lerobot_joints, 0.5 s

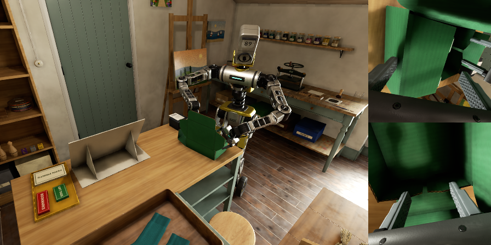R joints 78 29 -95 82 80 -77 -31, 496 -131 84, 2 0 -100, 100 -7 2, 65. L joints 65 34 -78 70 115 -63 15, 510 79 108, -8 -70 -71, -9 -71 70, 104. Torso joints 458. Base. Camera 1580 475 845, -74 -46 -48, -55 84 4
{"right_j1.pos": 78.2, "right_j2.pos": 29.1, "right_j3.pos": -95.0, "right_j4.pos": 82.2, "right_j5.pos": 80.3, "right_j6.pos": -77.2, "right_j7.pos": -31.1, "right_grip.pos": 60, "left_j1.pos": 65.4, "left_j2.pos": 34.2, "left_j3.pos": -78.3, "left_j4.pos": 70.4, "left_j5.pos": 115.2, "left_j6.pos": -63.3, "left_j7.pos": 14.6, "left_grip.pos": 95, "t1.pos": 457.8, "forward.pos": 0.0, "left.pos": 0.0, "turn_left.pos": 0.0}

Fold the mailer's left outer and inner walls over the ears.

{"right_j1.pos": 77.4, "right_j2.pos": 28.5, "right_j3.pos": -95.3, "right_j4.pos": 80.7, "right_j5.pos": 80.6, "right_j6.pos": -76.8, "right_j7.pos": -31.9, "right_grip.pos": 60, "left_j1.pos": 65.9, "left_j2.pos": 34.2, "left_j3.pos": -81.4, "left_j4.pos": 71.9, "left_j5.pos": 109.1, "left_j6.pos": -60.1, "left_j7.pos": 18.6, "left_grip.pos": 65, "t1.pos": 457.3, "forward.pos": 0.0, "left.pos": 0.0, "turn_left.pos": 0.0}
